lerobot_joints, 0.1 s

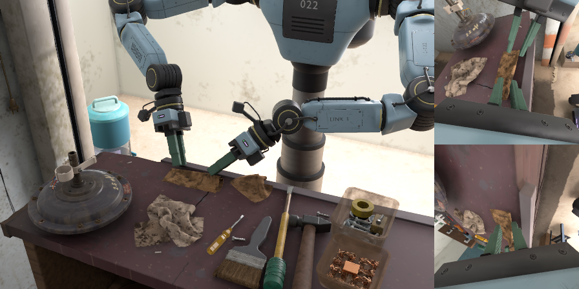R joints 76 56 -100 108 -118 37 -35, 497 -191 31, 45 40 -80, -86 -3 -50, 22. L joints 59 19 -82 91 46 -37 161, 498 -95 33, 40 -68 -62, -87 -7 -49, 16. Torso joints 312. Camera 1298 271 635, -78 -35 -52, -41 91 -1
{"right_j1.pos": 75.8, "right_j2.pos": 55.5, "right_j3.pos": -99.6, "right_j4.pos": 107.6, "right_j5.pos": -118.0, "right_j6.pos": 37.1, "right_j7.pos": -35.2, "right_grip.pos": 20, "left_j1.pos": 58.6, "left_j2.pos": 19.0, "left_j3.pos": -82.2, "left_j4.pos": 90.7, "left_j5.pos": 45.8, "left_j6.pos": -36.8, "left_j7.pos": 160.5, "left_grip.pos": 14, "t1.pos": 312.0}

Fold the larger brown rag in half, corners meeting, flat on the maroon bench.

{"right_j1.pos": 78.5, "right_j2.pos": 58.5, "right_j3.pos": -99.1, "right_j4.pos": 111.2, "right_j5.pos": -115.3, "right_j6.pos": 39.4, "right_j7.pos": -36.2, "right_grip.pos": 56, "left_j1.pos": 56.4, "left_j2.pos": 20.6, "left_j3.pos": -76.2, "left_j4.pos": 95.6, "left_j5.pos": 46.3, "left_j6.pos": -42.7, "left_j7.pos": 158.0, "left_grip.pos": 51, "t1.pos": 311.3}
